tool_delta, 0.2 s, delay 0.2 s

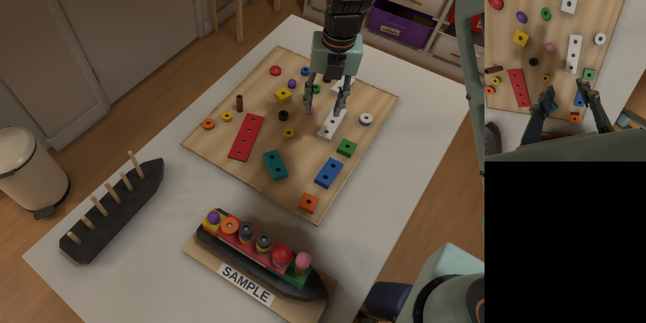R 176 621 566, 1 100 -1, 99 -1 -15, 54. Base. Camera 767, -2 83 55, 100 2 0

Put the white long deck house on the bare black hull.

R537526530501500534500
